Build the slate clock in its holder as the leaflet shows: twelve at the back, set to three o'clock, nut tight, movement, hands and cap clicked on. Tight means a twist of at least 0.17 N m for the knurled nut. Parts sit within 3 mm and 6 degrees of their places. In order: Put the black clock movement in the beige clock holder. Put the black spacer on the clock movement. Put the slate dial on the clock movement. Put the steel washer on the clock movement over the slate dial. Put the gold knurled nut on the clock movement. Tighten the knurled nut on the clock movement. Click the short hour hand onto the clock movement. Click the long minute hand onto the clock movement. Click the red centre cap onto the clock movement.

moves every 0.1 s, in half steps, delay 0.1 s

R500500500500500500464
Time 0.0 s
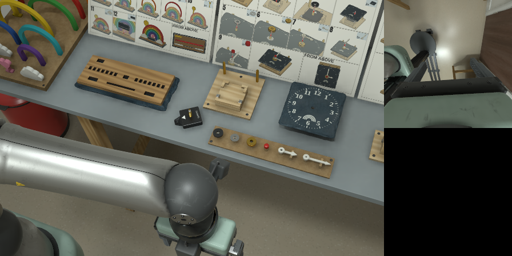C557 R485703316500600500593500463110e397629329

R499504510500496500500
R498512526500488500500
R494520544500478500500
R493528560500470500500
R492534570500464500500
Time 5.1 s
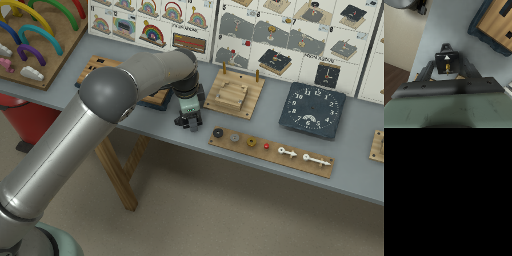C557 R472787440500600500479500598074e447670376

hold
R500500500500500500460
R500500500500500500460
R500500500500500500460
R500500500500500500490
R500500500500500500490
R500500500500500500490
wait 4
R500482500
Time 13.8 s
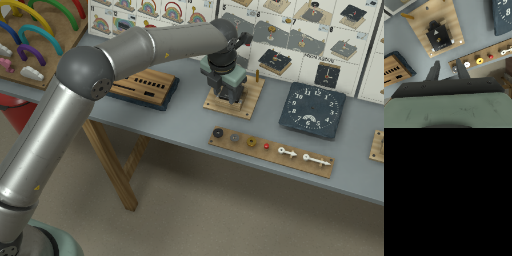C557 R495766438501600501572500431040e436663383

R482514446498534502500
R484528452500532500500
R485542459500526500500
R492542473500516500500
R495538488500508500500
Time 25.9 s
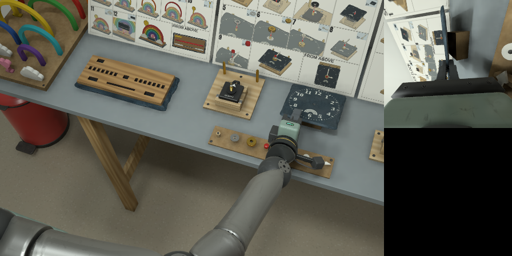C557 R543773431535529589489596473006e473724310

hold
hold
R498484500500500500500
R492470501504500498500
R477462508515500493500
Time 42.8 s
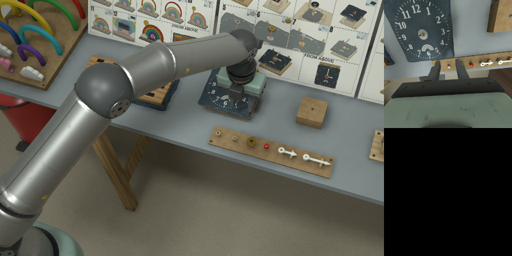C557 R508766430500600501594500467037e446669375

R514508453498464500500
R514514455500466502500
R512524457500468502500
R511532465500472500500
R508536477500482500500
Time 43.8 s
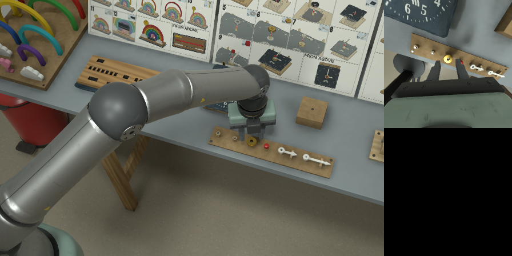C557 R512777415500600500600500506037e452671367

hold
R500512500
R500526500
R500532500
R500528500
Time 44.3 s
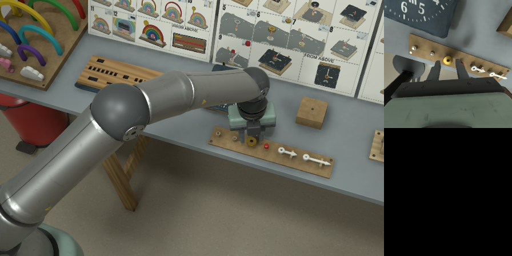C557 R512780415500600500600500506037e453673368

R500520500
R500512500
hold
hold
R500500500500500500463
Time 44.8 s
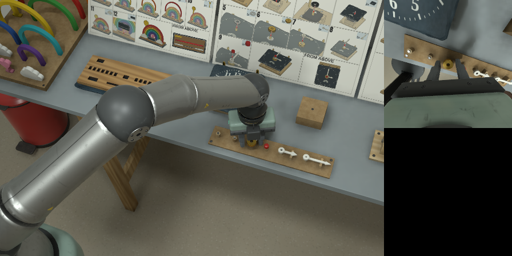C557 R512784415500600500600500506037e454674369

hold
hold
hold
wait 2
R500482500
R500462502500498500500
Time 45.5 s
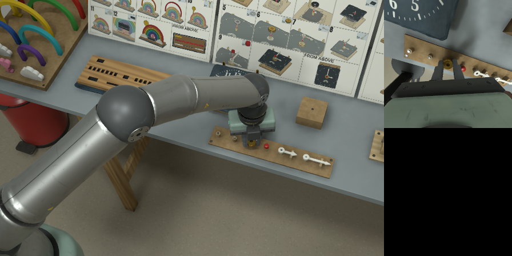C557 R512784415500600500600500506022e454674368

R497440510500492500500
R494430520500484500500
R491440531500476500500
R489460541500468500500
R486478547500466500500
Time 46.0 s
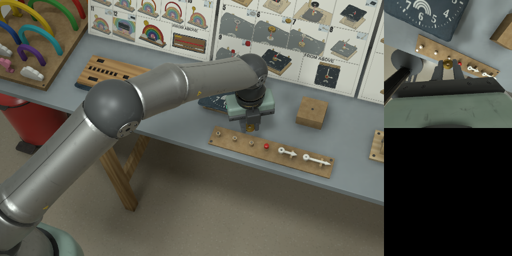C557 R511769421500600500598500520022e450668368

R486488547500466500500
R486494545500464500500
R486496543500464500500
R486496545500466500500
R486496545500466500500
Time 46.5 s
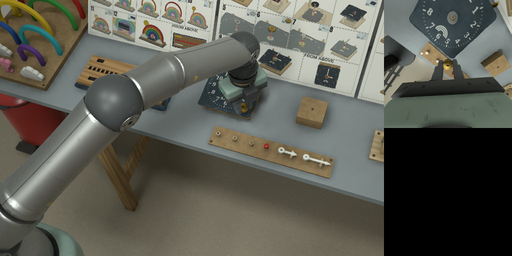C557 R507766433500600500586500552022e450672373

R488496545500466500500
R486496545500466500500
R486498545500466500500
R486496545500466500500
R488496545500466500500
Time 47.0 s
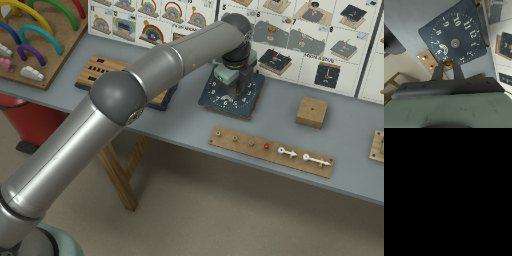C557 R503765445500600500564500577022e450677380

R489498541502468500500
R489506531502476500500
R494512520500484500500
R497514510500492500500
R500510504
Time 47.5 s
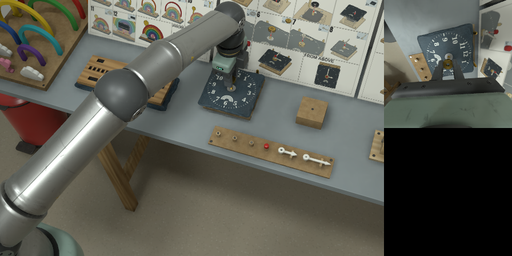C557 R501766454500600500545500589022e450682384

hold
hold
hold
R500514498
R502528498
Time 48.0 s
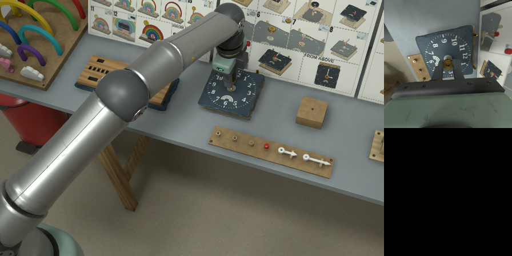C557 R501767454500600500545500589022e450683384

R502528500
R500520500
R500510500
hold
R500500500
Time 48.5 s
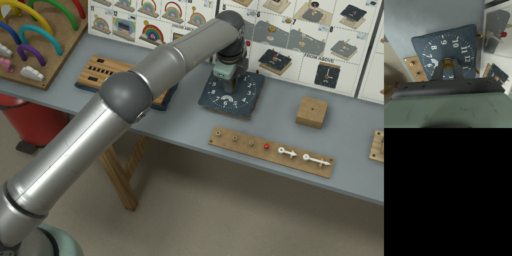C557 R501773454500600500545500589022e451685385

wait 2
R500502500
R500504500
R500506500
hold
R500502500
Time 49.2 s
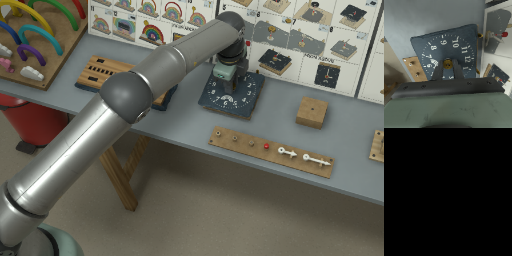C557 R501774454500600500545500589022e451685385

R500502500500506500500
R500502500500544500500
R500502500500584500500e493498509
R500502500498602500500
R500502500500604500500
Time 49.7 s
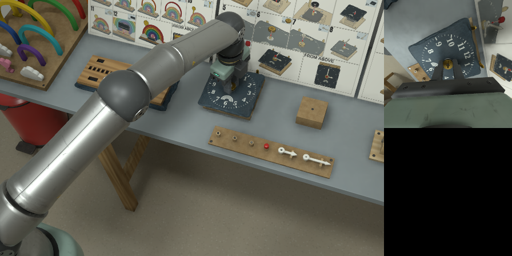C557 R501774454500600500578500563022e449685386

R500502500500604500500
R500502500500606500500
R500502500500606500500
R500502500500604500500
R500502500500604500500
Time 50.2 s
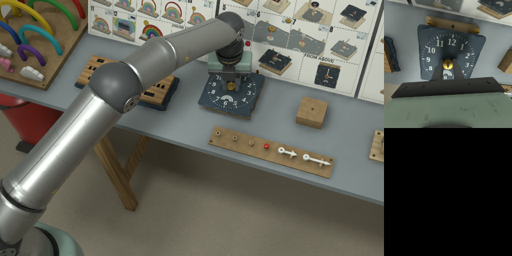C557 R501774454500600500595500468022e445683391

R502502500500606500500
R502502500500606500500
R502502500500604500500
R502502500500604500500
R502502500500606500500
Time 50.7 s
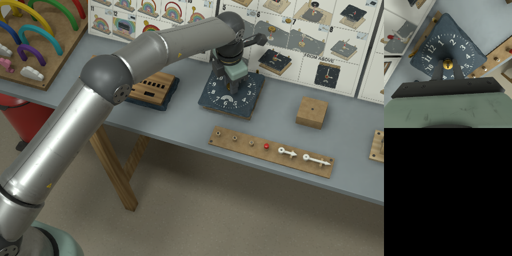C557 R501774454500600500525500403022e440683395

R502502500500606500500
R502502500500606500500
R502502500500604500500
R502502500500604498500
R502502500500606498500
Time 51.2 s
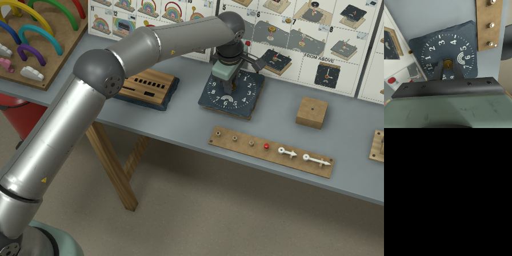C557 R501774454500600500432500427022e436684400

R502502498500606500500e489504511
R502502498500604500500
R500502498500600500500
R500500500500574500500
R500500498498544500510
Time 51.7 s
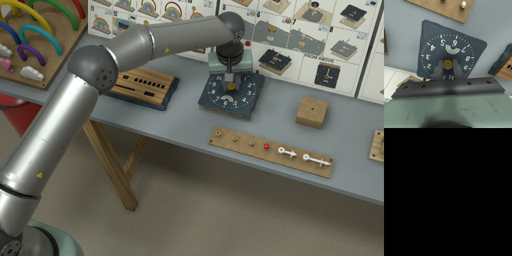C557 R501774454500600500401500513022e433685403

R500500498498520500509
R500500500500506500500
hold
R500500502500492500500
R500500500500454500500
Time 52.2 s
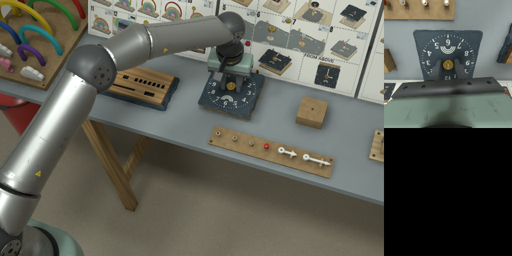C557 R501774454500600500403500526031e432686404

R500502500500414500500
R500500500500394500500
R500500500500390500500
R500498500500392500500
R500500500500392500500
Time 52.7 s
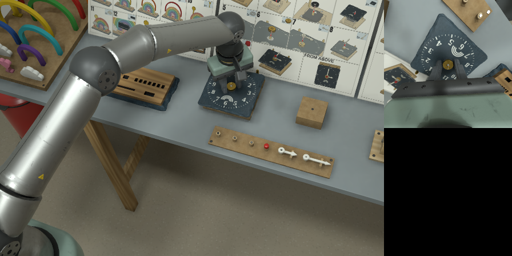C557 R501774454500600500417500445031e436684400

R500500500500392500500
R502500498500392500500
R500500500500392502500
R500500500500392502500
R500500500500392500500
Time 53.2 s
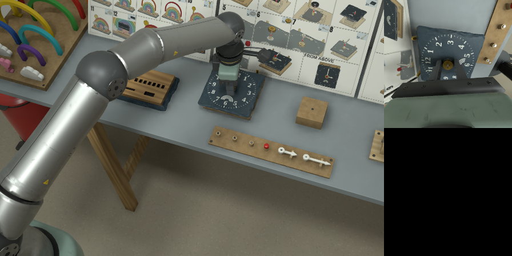C557 R501774454500600500505500400031e440683395

R500500500500390500500
R500500500500390500500
R500500500500392500500
R500500500500392500500
R500500500500392500500e522504480
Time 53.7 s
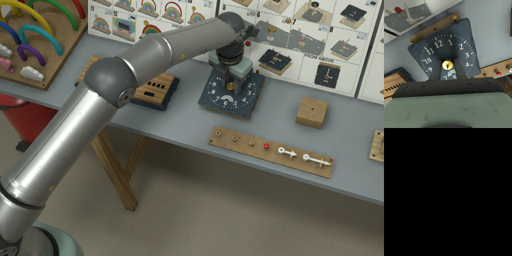C557 R501774454500600500588500453031e445683391

R500500500500392500500
R500500500500392500500
R500502500500392500500
R500502500500392500500
R500500500500392500500
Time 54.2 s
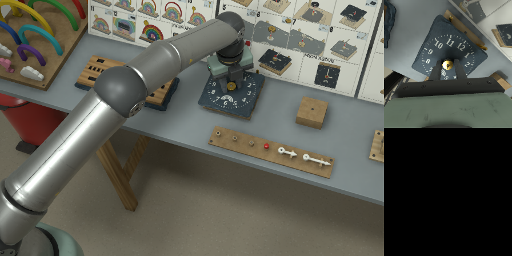C557 R501774454500600500586500552031e450685386

R498500500500390500500
R500500500500392500500
R500500500500392500500
R500500500500392500500
R500500500500396500500
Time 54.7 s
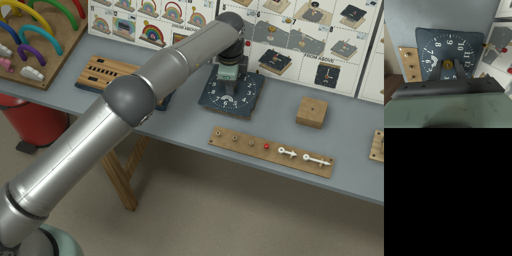C557 R501774454500600500499500600031e453687382

R500500500500424500500
R500500500500454500500
R500500500500480500500
hold
R500500500500500500500
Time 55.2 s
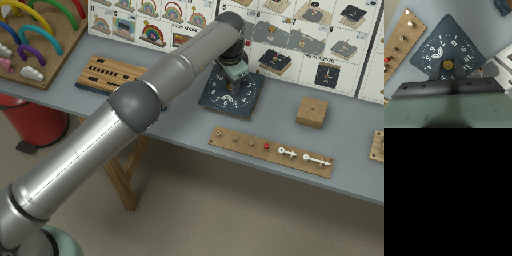C557 R501774454500600500451500587031e455688381

R500500500500500500469
hold
hold
hold
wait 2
R500500500500546500500
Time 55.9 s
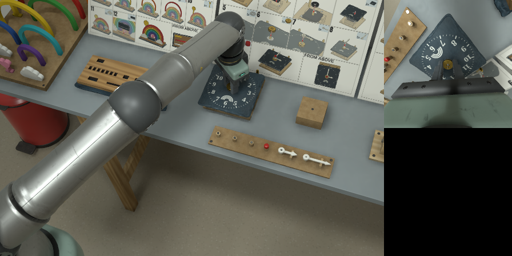C557 R501774454500600500451500587022e455688381

R500500500500592500500
R500500500500608500500e489492509
R500500500500608500500
R500500500500608500500
R500500500500608500500
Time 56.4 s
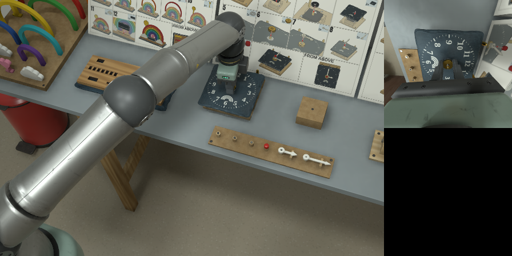C557 R501774454500600500543500590022e451686384

R500500500500608500500
R500500500500608500500
R500500500500610500500
R500500500500610500500
R500500500500608500500
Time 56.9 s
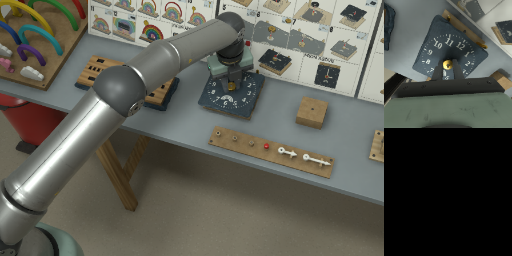C557 R501774454500600500600500509022e447684389

R500500500500608500500
R500500500500608500500
R500500500500610500500
R500500500500610500500
R500500500500608500500
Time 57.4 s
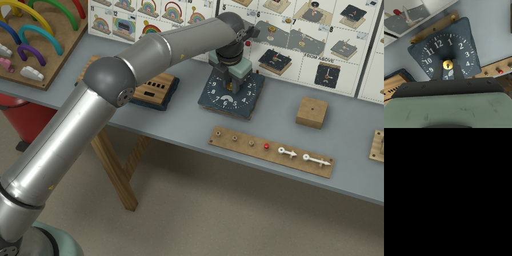C557 R501774454500600500559500419022e442683393

R502500500500608500500e489502511
R502500500500610500500
R502500500500610500500
R500500500500610500500
R500500500500610500500
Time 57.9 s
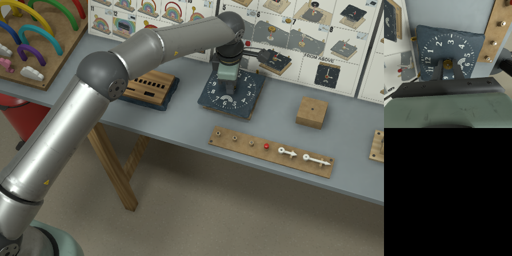C557 R501774454500600500461499408022e438683397

R500500500500608498500
R502500500500608498500
R502500500502610498500
R500500500500610498500
R500500500500604498500
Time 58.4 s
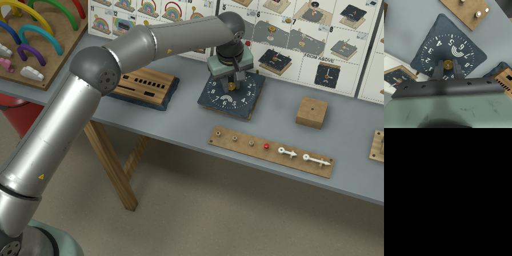C557 R501774454500600500401500487022e434685402

R500500500500576498500
R502500500500546498510
R502500500500522498509
hold
R498500500500500500500
